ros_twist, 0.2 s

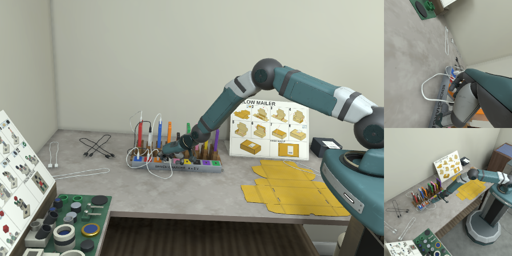R 570 -485 58, -7 -42 -91, 96 -26 5, 22, tips 16 21 106, 17 73 108, 7 43 74. Base. Camera 616 741 707, -9 -93 -37, -99 6 10

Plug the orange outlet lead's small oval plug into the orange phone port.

twist: {linear: {x: 0.002, y: -0.022, z: -0.036}, angular: {x: -0.01, y: 0.01, z: -0.01}}
gripper: {position: 0.022}
thumb: {thumb_x: 0.000, thumb_y: 0.000, thumb_z: 0.000}
index: {index_x: 0.000, index_y: 0.000, index_z: 0.000}
middle: {middle_x: 0.000, middle_y: 0.000, middle_z: 0.000}
cmd_vel: {linear: {x: 0.000, y: 0.000}, angular: {z: 0.00}}
